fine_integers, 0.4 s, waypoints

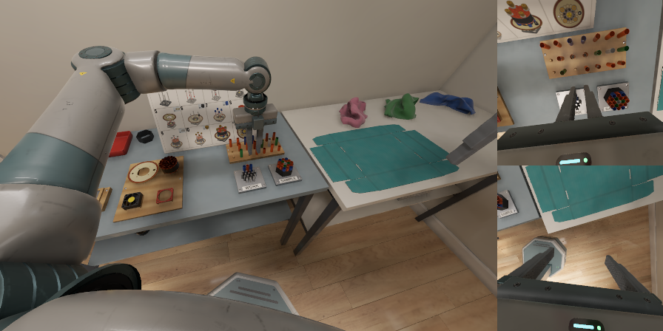R 446 -434 265, 0 0 -100, 0 -100 0, 128. L 576 78 87, -1 -1 -100, 41 -91 0, 20. Base. Head 11 49. Camera 131 13 513, 65 12 -75, 19 -98 0
44641,-43413,26465,-31399,-6,30,12800,57559,7845,8662,30673,6606,-102,1997,0,0,0,1888,8511

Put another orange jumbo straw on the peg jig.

44663,-43420,26445,-31405,-7,19,12800,62800,7392,6332,30694,6601,-25,1997,6,4,-3,1882,8510
